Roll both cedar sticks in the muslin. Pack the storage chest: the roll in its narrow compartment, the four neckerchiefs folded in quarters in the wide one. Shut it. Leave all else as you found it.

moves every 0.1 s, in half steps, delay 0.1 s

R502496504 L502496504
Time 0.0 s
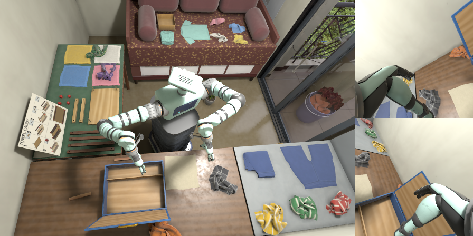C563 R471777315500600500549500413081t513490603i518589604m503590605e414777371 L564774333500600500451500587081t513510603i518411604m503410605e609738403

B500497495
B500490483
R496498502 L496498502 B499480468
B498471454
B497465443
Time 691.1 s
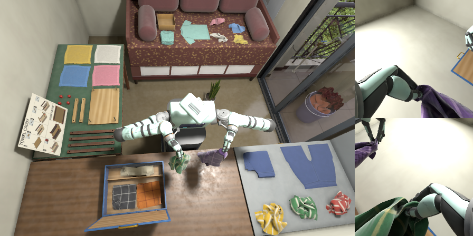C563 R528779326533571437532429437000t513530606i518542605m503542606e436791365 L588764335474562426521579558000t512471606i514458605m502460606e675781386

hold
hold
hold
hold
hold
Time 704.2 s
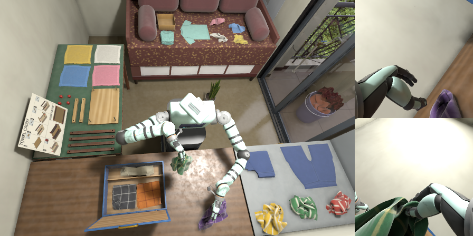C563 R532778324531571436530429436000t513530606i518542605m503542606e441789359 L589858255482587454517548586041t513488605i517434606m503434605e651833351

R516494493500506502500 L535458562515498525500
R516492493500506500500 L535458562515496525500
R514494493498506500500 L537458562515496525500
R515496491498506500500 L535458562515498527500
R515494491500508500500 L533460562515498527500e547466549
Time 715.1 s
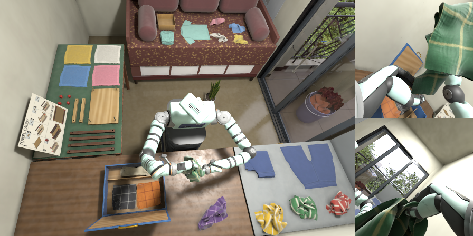C563 R543748307570571509570429509000t513530606i518542605m503542606e479794333 L542809315406493535535500594024t513479605i517444606m504443605e656824353

Lt500495500i500506500m500505500
Lt500495500i500506500m500505500
Lt500495500i500506500m500505500
Lt500495500i500506500m500505500
Lt500495500i500507500m500505500
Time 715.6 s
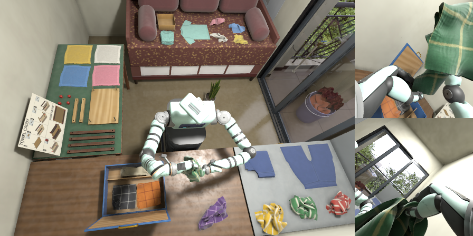C563 R543748307570571509570429509000t513530606i518542605m503542606e479794333 L542809315406493535535500594007t513472605i517453606m504451605e656824353

Lt500495500m500505500
Lt499494500i500507498m500505500
Lt499494500m500505500
Lt500495499m500506499
Lt500497498i500502499m500506499
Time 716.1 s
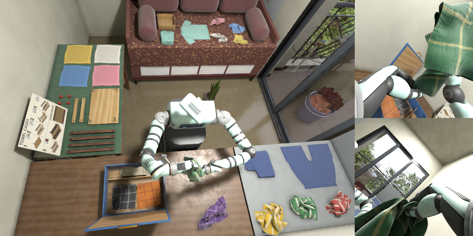C563 R543748307570571509570429509000t513530606i518542605m503542606e479794333 L542809315406493535535500594000t512470606i518458606m503456606e656824353

Lt501488497i499506498m500503498
Lt501482494i499509496m500503497
Lt502475491i498512494m501505496
Lm501506497
Li497513494
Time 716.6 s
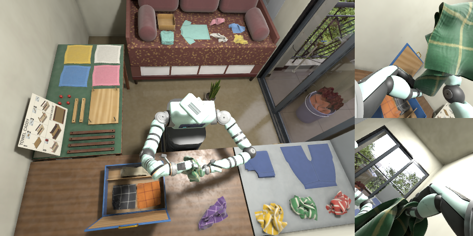C563 R543748307570571509570429509000t513530606i518542605m503542606e479794333 L542809315406493535535500594000t512468605i520458605m504457605e656824353

hold
hold
hold
hold
hold
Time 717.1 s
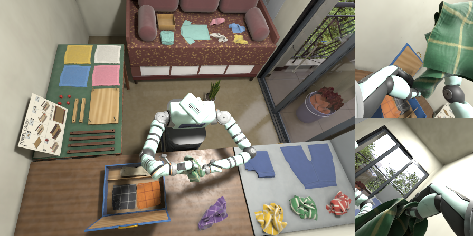C563 R543748307570571509570429509000t513530606i518542605m503542606e479794333 L542809315406493535535500594000t510466605i518459605m504457606e656824353

hold
hold
hold
hold
hold
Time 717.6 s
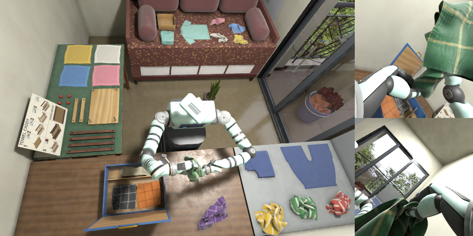C563 R543748307570571509570429509000t513530606i518542605m503542606e479794333 L542809315406493535535500594000t510466605i518459605m504457606e656824353

hold
L498496508
hold
hold
L498496506
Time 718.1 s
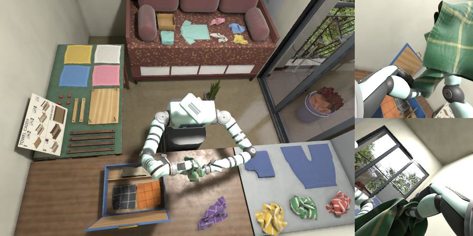C563 R543748307570571509570429509000t513530606i518542605m503542606e479794333 L541809316406493535535500594000t510466605i518459605m504457606e656823353

hold
hold
hold
R500502504502502500500 L504496504498500496500
R498506504504504500500 L514494505495496490500
R498512502508506502500 L524492503491494485500
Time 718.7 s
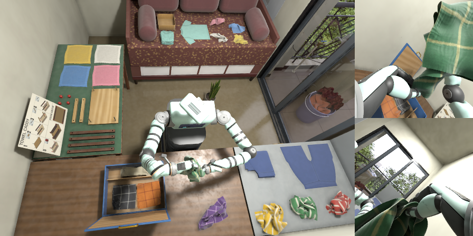C563 R543748307570570509570429507000t513530606i518542605m503542606e478795333 L542809315406495534534500594000t510466605i518459605m504457606e658820354

R498514504510508503500 L530490504487494481500e523448517
R498516504510508503500 L532490504485492481500e525438521
R496518502512508501500 L532490504485492481500e521448523
R496518502512510501500 L530490504487492479500e521456525
R496516502512510503500 L530490504487492479500
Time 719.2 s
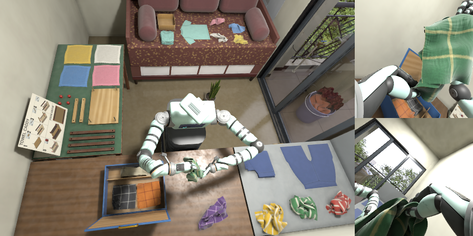C563 R543753307570571511571430496000t513530606i518542605m503542606e474800333 L551808315405513528529507596000t510466605i518459605m504457606e664806359

R496516504512508503500 L530490504485492479500
R496516504510508501500 L532492504485492479500
R496516502510510501500 L530492504485492479500
R498516502512510503500 L530492504487492479500
R498518502512508503500 L530490502487492481500
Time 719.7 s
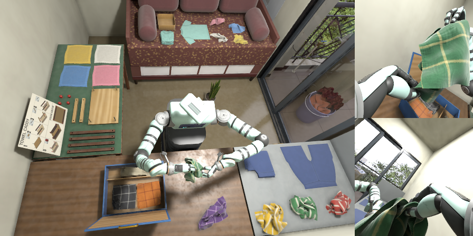C563 R542758307570570512571432482000t513530606i518542605m503542606e469804334 L560807314408535517523514596000t510467605i518459605m504457606e669797367

R498518502512508503500 L530490502485492481500
R498520502512510503500 L528486502485492479500
R500522504510510501500 L526482503487492479500
R500526506510508501500 L526478503487492479500
R502526504512508503500 L524476503485492481500
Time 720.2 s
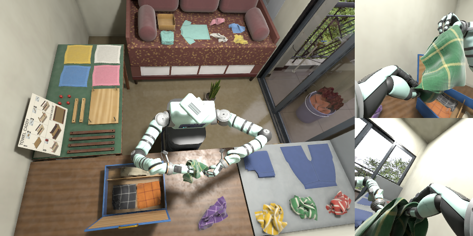C563 R541765307570570513570437467000t513530606i518542605m503542606e462810336 L570804313416555503519524595000t510467605i518459605m504457606e673791375

R502526504512510503500 L524476503485492481500
R502526504512510503500 L524476501487492479500
R504526504512508503500 L524476501487492479500
R504526504510508501500 L524476503485492479500
R502528504510510501500 L524476503485492481500
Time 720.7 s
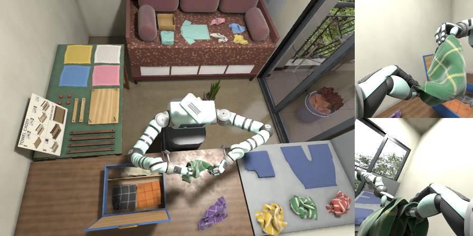C563 R542773307570570515568442455000t513530606i518542605m503542606e459813338 L576799313427568490517532593000t510467605i518459605m504457606e674787379

R502528504512510503500 L524476501487492481500
R502526504512510503500 L524476501487492479500
R504526504512508503500 L524474503485492479500
R506528504512508503500 L522474503485492481500
R506528504510510503500 L522474501487490481500
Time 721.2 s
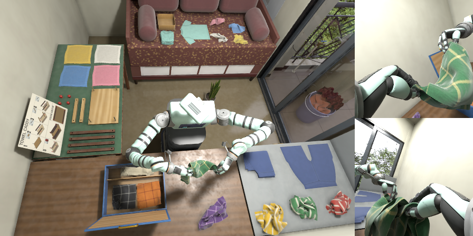C563 R543781308570569516564449443000t513530606i518542605m503542606e454816341 L584794312443578475517542589000t510467605i518459605m504457606e675783383

R510528505512510501500 L520472501487490479500
R514530505514510501500 L516468503485492479500
R518532505514512503500 L514466503485492481500e492480506
R520534505512512503500 L514466503487492481500
R520534505512510503500 L512464503487492479500
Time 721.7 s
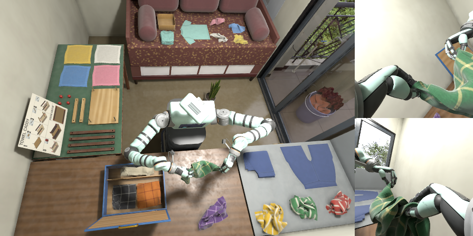C563 R546790308571568517558457431000t513530606i518542605m503542606e451818343 L589786311460582460518550585000t510466605i518459605m504457606e674779386

R520534505514510503500 L512464503485492479500
R522534503514512503500 L512464501485492479500
R522532503514512503500 L512464501485492481500
R520532505514512501500 L512464503485492481500
R520532505512512501500 L512466503487492481500
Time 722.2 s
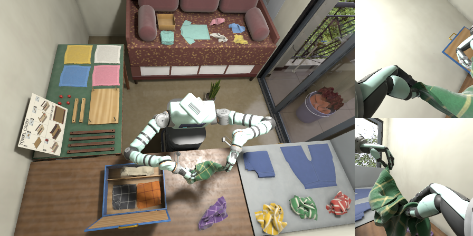C563 R552801309571568519551469420000t513530606i518542605m503542606e451818343 L594777311480582446522557579000t509466605i518459605m504457606e671775386

R518528505510510503500 L510472503489492483500
R514520505508506502500 L508476502491494485500
R508512502506504500500 L506484502493496490500
R506508502504504500500 L504488502
L502492502498498498500
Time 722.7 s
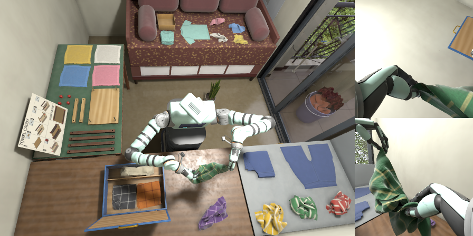C563 R556808309572567519545477414000t513530606i518542605m503542606e452819342 L597771310495578438526561575000t509466605i518459605m504457606e670772386

hold
hold
hold
hold
L500498502
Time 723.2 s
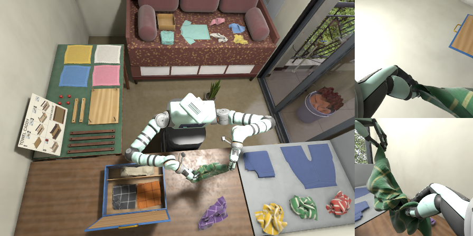C563 R557809309572567519544478413000t513530606i518542605m503542606e452819342 L597770310496578437526561574000t509466605i518459605m504457605e669772386

L502498500
hold
hold
hold
hold
hold
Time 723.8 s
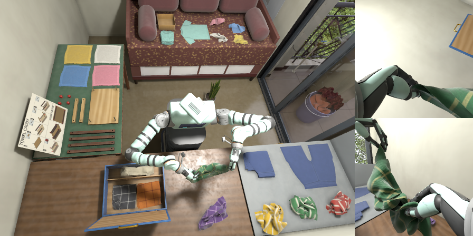C563 R557809309572567519544478413000t513530606i518542605m503542606e452819342 L597770310496578437526561574000t509466605i518459605m504457605e670772386

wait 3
R502500502
R512506503504504500500
R524514503508506500500
R538526502512510503500
R548534503516514503500
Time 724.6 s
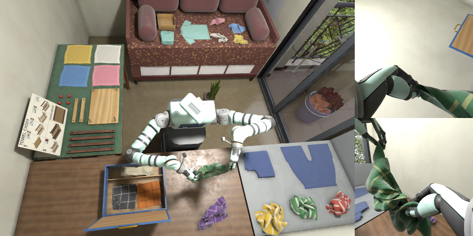C563 R560811309572566520542481411000t513530606i518542605m503542606e454819341 L597770310496578437526561574000t509466605i518459605m504457605e670772386

R552536503518516503500
R552536503516514503500
R544530502514512503500
R534522502510510501500
R524514503506508500500 L498496504
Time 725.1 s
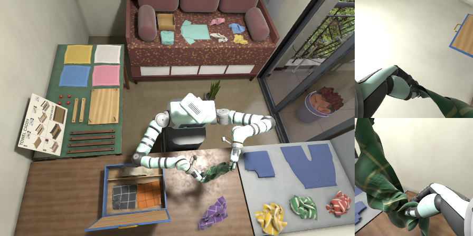C563 R573821309573565521530496405000t513530606i518542605m503542606e465821335 L597770310496578437526561574000t509466605i518459605m504457605e669772386

R514508503504504500500
R506504502502502500500
hold
hold
hold
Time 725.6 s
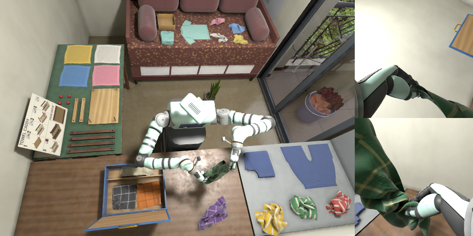C563 R577824309574564520527500404000t513530606i518542605m503542606e469822333 L597770310496578437526561574000t509466605i518459605m504457605e669772386

R496494502t502522492i498487494m501493496
R494494502t501511496i499498499m500502499
R494494502t500493499i500517502m500516500
R494494502t500482499i501522501m500526501
R494494502t500479499i500521499m501521499
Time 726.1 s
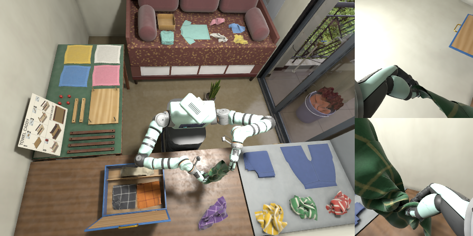C563 R576823309574564520527500404009t513529605i518549607m503551606e468821334 L597770310496578437526561574000t509466605i518459605m504457605e670772386

R494494504t500486499i500513498
R494494504i500506499
R494494502t500499500m500501500
hold
hold
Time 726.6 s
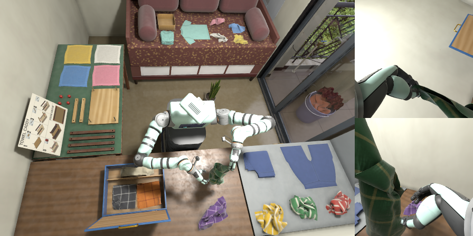C563 R575823309574564520527500404043t513511604i518567605m504567605e467821334 L597770310496578437526561574000t509466605i518459605m504457605e670772386

hold
R488492501
R474486501
R462482502
R452480503
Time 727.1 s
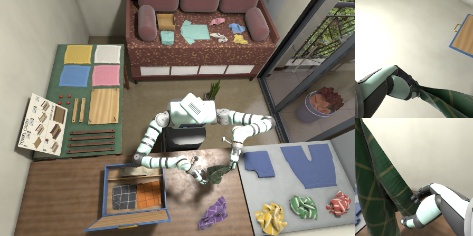C563 R572821309574564520527500404043t513512604i518567605m504567605e464820335 L597770310496578437526561574000t509466605i518459605m504457605e670772386

R448486503
R448494503
R450504505
R452514507
R456522508
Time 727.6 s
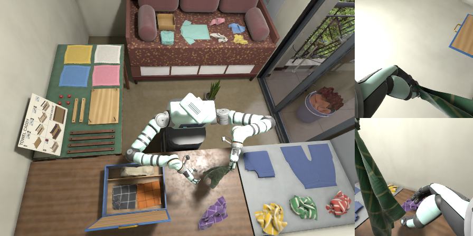C563 R558820309574564520526499404043t513512604i518567605m504567605e452819342 L597770310496578437526561574000t509466605i518459605m504457605e670772386

R462530506
R468536506
R474542505e479530523
R480538505e487528517
R484530503
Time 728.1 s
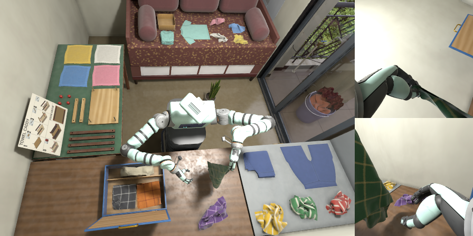C563 R548829311574564520527499404043t513512604i518567605m504567605e443824350 L597770310496578437526561574000t509466605i518459605m504457605e670772386

R490520503
R494512504
hold
hold
hold
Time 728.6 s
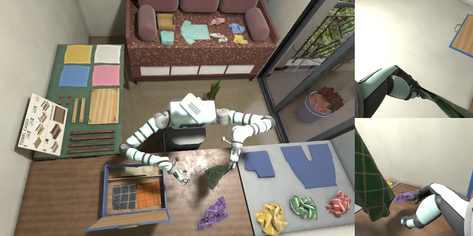C563 R545835311574564520527499404043t513512604i518567605m504567605e440827353 L597770310496578437526561574000t509466605i518459605m504457605e669772386

hold
hold
hold
hold
hold
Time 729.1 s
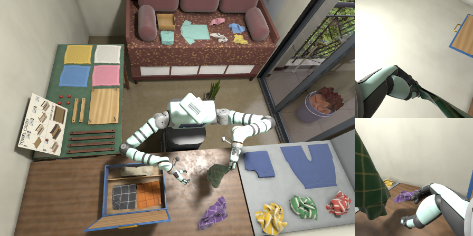C563 R545835311574564520527500404043t513512604i518567605m504567605e441827353 L597770310496578437526561574000t509466605i518459605m504457605e669772386

hold
hold
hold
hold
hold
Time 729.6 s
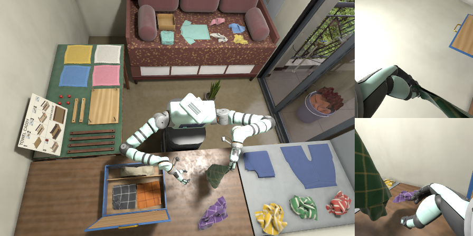C563 R545835311574564520527500404043t513512604i518567605m504567605e441827353 L597770310496578437526561574000t509466605i518459605m504457605e669772386

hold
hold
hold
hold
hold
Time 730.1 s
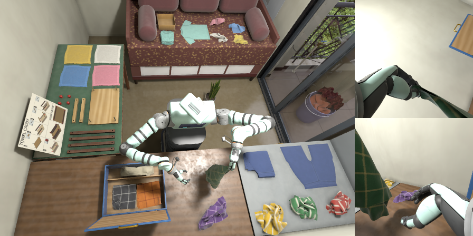C563 R545835311574564520527500404043t513512604i518567605m504567605e441827353 L597770310496578437526561574000t509466605i518459605m504457605e669772386

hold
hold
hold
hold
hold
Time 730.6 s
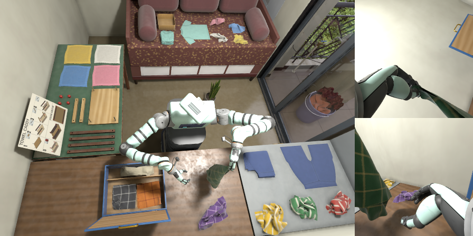C563 R545835311574564520527500404043t513512604i518567605m504567605e441827353 L597770310496578437526561574000t509466605i518459605m504457605e669772386

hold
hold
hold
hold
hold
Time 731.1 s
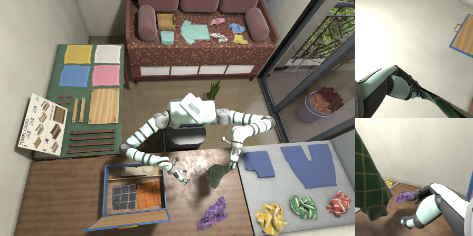C563 R545835311574564520527500404043t513512604i518567605m504567605e441827353 L597770310496578437526561574000t509466605i518459605m504457605e669772386

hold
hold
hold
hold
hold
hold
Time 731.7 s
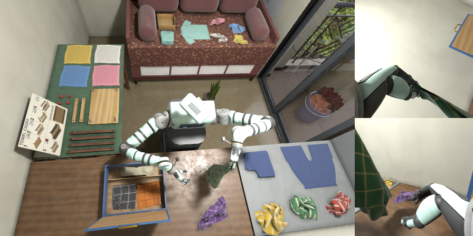C563 R545835311574564520527500404043t513512604i518567605m504567605e441827353 L597770310496578437526561574000t509466605i518459605m504457605e669772386

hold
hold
R500496502500502500500 L500496502500496500500
R502494502500504500500 L498496500500492500500
R502492500500506500500 L496496498500486500500
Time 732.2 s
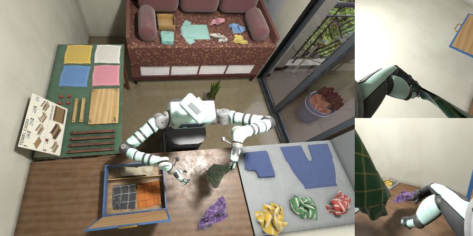C563 R545835311574564519526500403043t513512604i518567605m504567605e441826353 L597770310497578437525561575000t509466605i518459605m504457605e669772385

R500490500500508500500 L496494498498482500500
R500490500500508500500 L496494498498480500500
R502490500500508500500 L496496498500480500500
R502490498500508500500 L496494498500480500500
R502488500500508500500 L496494496500480500500
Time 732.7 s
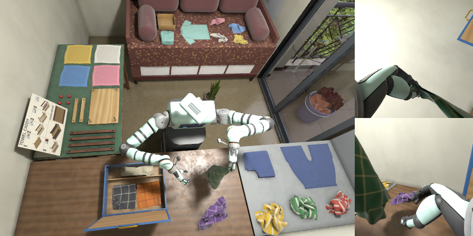C563 R546833310575564514519500402043t513512604i518567605m504567605e441825352 L596769308508578438511562578000t509466605i518459605m504458605e662767382

R502488500500508500500 L496494496500480500500
R500490500500508500500 L498496496500480500500
R500490500500508500500 L498494498498480498500
R502488500500508500500 L496494498500480500500
R502488500500508500500 L496494496500480500500
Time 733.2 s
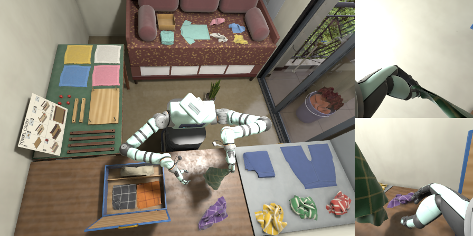C563 R546831309576564508511500401043t513512604i518567605m504567605e442823351 L596769307520578440496562579000t510466605i518459605m504458605e654761379

R502490500500508500500 L496496496500480500500
R502490500498508500500 L498494498500480500500
R502488500498508500500 L498494498500480500500
R502488500500508500500 L496494496498480500500
R502490500500508500500 L496496496498480498500
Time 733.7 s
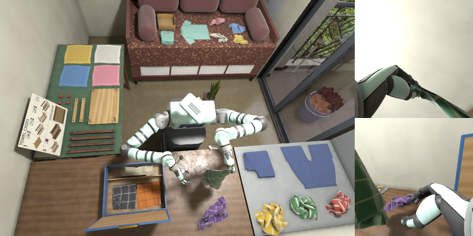C563 R546829308577564503504500400043t513512604i518567605m504567605e443822350 L596768305530578445482561577000t510466605i518459605m504458605e647757377

R502490498500508500500 L498496496500480498500
R502488498500508500500 L498494496500480500500
R504488500500508500500 L498494496500480500500
R504490500500508500500 L498494496500480500500
R502490500500508500500 L498494498498480500500
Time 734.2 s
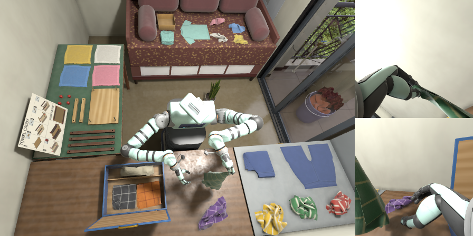C563 R547826307577564497496500400043t513512604i518567605m504567605e445821348 L595768303541578452468561572000t510466605i518459605m504458605e637752376

R502490500500508500500 L498494498498480500500
R502488500500508502500 L498494496500480500500
R504488500500508502500 L498496496500482500500
R504490500500508500500 L498494496498482500500
R504488500498510500500 L498494496498480500500
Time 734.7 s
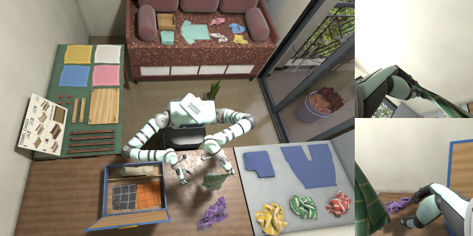C563 R547824306576565491488500401043t513512604i518567605m504567605e447818346 L594767302549578460455561565000t510466605i518459605m504458605e626749375

R502488500498510500500 L498494496500480500500
R502490500500508500500 L498494496500480500500
R502490500500508500500 L500496496500480500500
R504490500500508500500 L500496496500482500500
R504488500500508500500 L500494496498482500500
